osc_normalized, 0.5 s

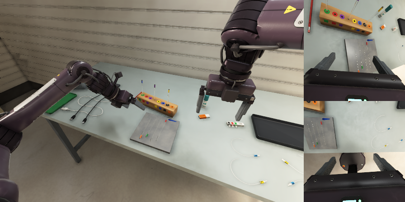R 506 -79 1055, 0 0 -100, 0 -100 0, 110. L 583 260 927, 41 -47 -78, -30 -88 38, 110. Camera 138 28 1353, 75 24 -62, 30 -95 0

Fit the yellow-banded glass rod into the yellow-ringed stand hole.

[0.000, -0.005, 0.002, 0.000, 0.000, 0.000, -1.00, 0.307, -0.496, 0.118, 0.288, -0.203, 0.015, -1.00]
